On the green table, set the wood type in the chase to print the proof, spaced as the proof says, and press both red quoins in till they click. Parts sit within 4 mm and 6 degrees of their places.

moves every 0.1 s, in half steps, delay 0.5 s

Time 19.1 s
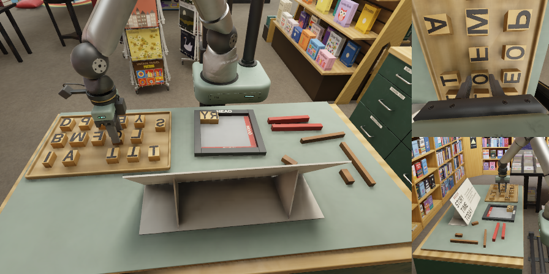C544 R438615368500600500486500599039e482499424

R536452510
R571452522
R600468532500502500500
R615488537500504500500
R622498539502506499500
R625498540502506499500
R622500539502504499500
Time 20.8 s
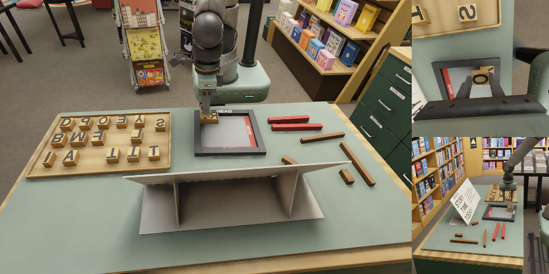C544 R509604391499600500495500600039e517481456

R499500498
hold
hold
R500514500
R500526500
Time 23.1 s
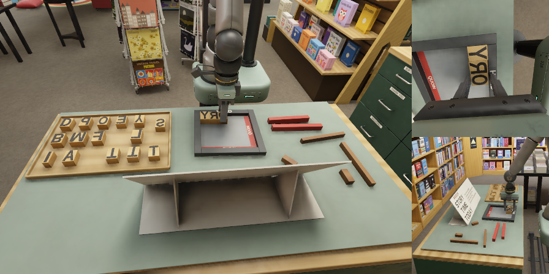C544 R517613394500600500497500600045e516482449

R409500424500496500500
R409502426498494501500
R409500426498494501500
R411500425500496500500
R415500430500496500500
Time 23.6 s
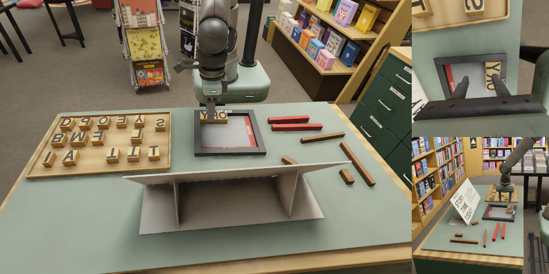C544 R501605381500600500493500600054e512484445

R424502437498496501500
R443510453
R463518469499498503500
R483514485
R496506495500500500500
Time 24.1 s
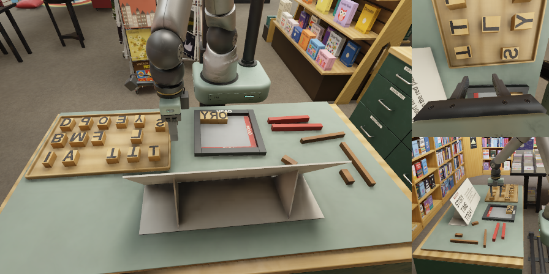C544 R476605360501600501489500599054e499491428

hold
hold
hold
R501514502500498500500
R501526502
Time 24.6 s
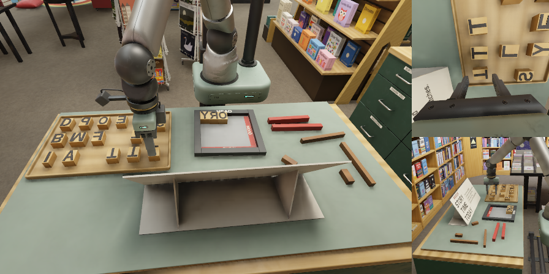C544 R467608353500600500487500599054e494496421

R500526500500498500500
R500520500
R498514501
R498508501
hold
hold
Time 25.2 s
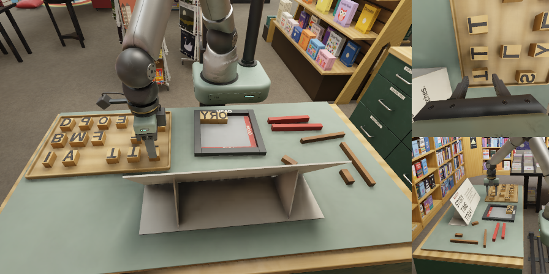C544 R467612353500600500486500599054e493497419

R500500500500500500476
hold
hold
hold
hold
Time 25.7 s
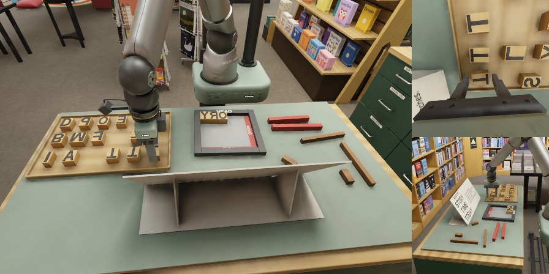C544 R467615353500600500486500599054e492498418

hold
R500484500
R506466504
R532452522
R561450543500502500500
R588466561500504500500
R603488572500506500500
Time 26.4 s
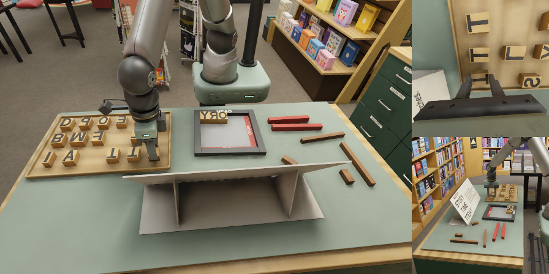C544 R467613353500600500486500599039e492498419

R609498576502506499500
R609500576502506499500
R607500577502506499500
R606500575500506500500
R600500571499506498500
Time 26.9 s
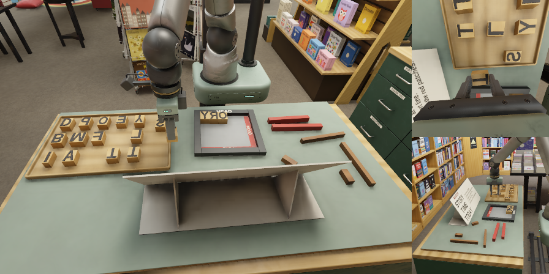C544 R486604366500600499488501599039e504488434

R591504564501506497500
R567512547
R544518530
R522516513
R508508503
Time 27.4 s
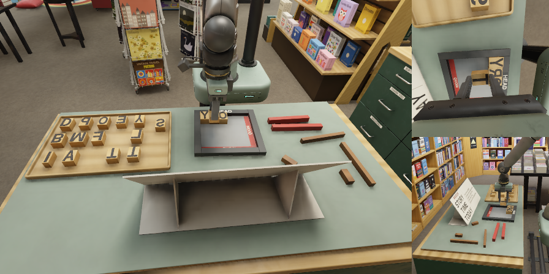C544 R515604387499600499494501600039e516482452

R500504500
hold
hold
hold
R499512498
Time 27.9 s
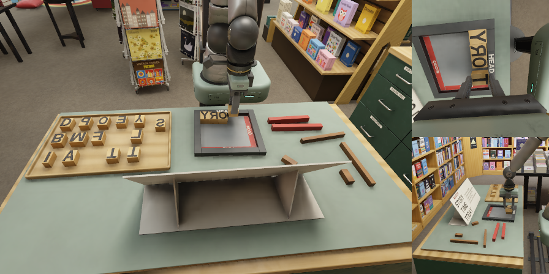C544 R526607395500600500496500600039e519481455

R499526498
R500530500
R501526502
R500516500
R499508498
R496504501
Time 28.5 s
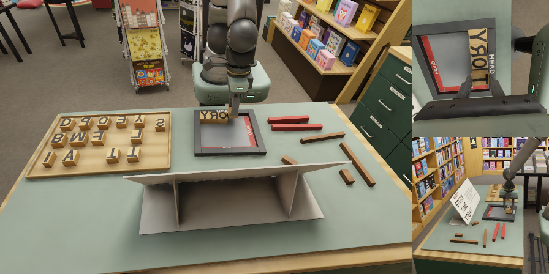C544 R526610394500600500496500600039e518482452

R495504504500502500510
R495502504500502500506
hold
hold
hold
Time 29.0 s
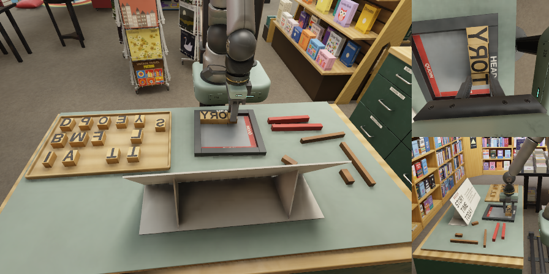C544 R525614394500600500496500600039e517483447

hold
R500482500
R490466497500500500509
R456460491500498500500
R418462482
R390476476500498500500
R376492473
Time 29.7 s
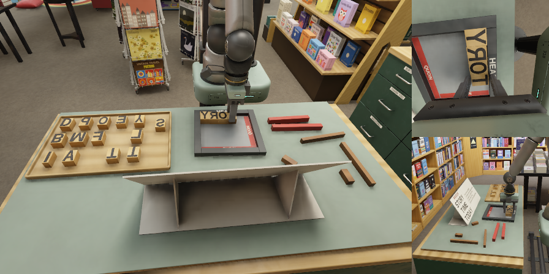C544 R525614395500600500497500600045e517482449

R371500472501498502500
R372500474
R377500476
R391504478498498501500
R419512484
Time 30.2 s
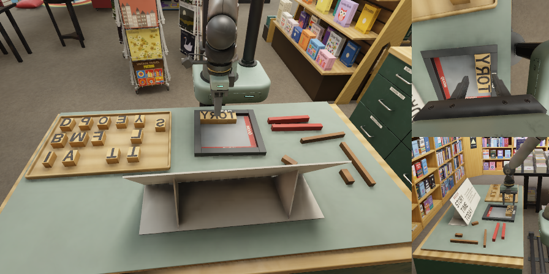C544 R505605391501600500495500600054e514482452

R447518490
R474514495501500502500
R492508497
hold
hold
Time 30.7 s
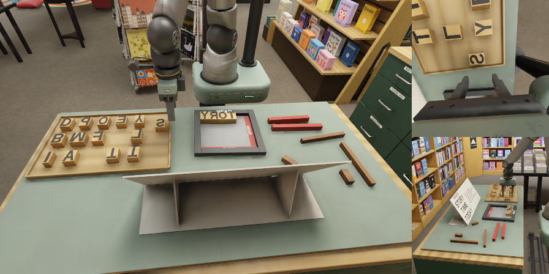C544 R472606384501600500494500600054e503485441

hold
R502512499
R502522499
R500524500e483508489
R500522500
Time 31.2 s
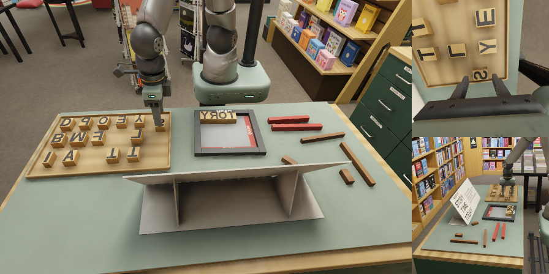C544 R467609383500600500493500600054e501487439

R500514500
R502508499
hold
hold
R500500500500502500476
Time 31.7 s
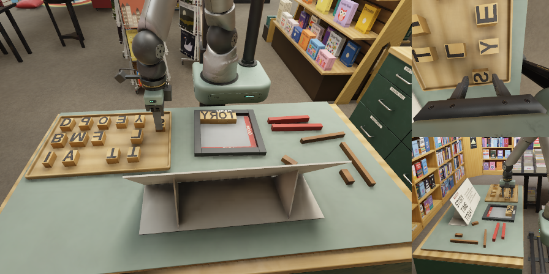C544 R467613383500600500493500600054e498488436

hold
hold
hold
hold
hold
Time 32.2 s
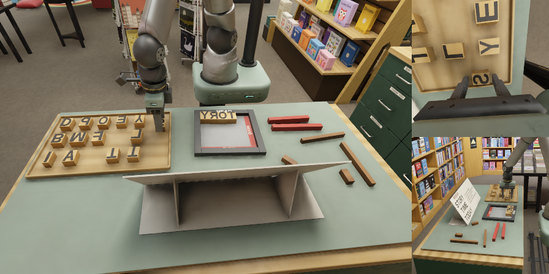C544 R468615383500600500494500600045e498488435

R500490500
R502480499
R509464501500502500500
R521454505500510500500
R542462509500534500500
R560476511500562500500
R566488511500584500500
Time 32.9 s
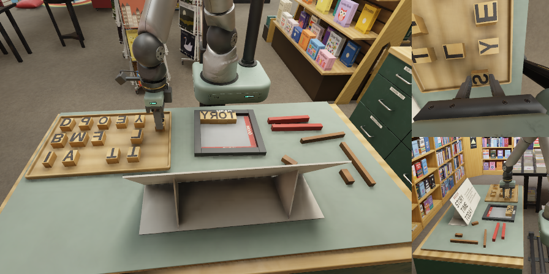C544 R468612383500600500494500600039e498488437

R569494512500598500500
R571498511499604498500
R571500511499604498500
R569500512501604497500
R569500512502604499500
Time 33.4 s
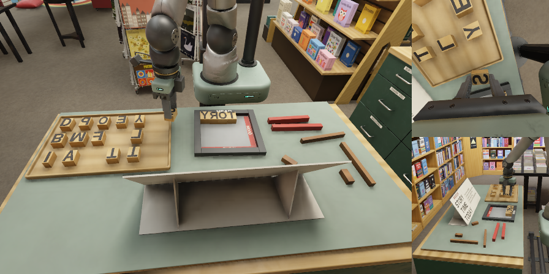C544 R480604385499600500538501593039e508484446

R570502514500604500500
R571500511500604500500
R572500513499604498500
R569500512499606498500
R570500514500606500500
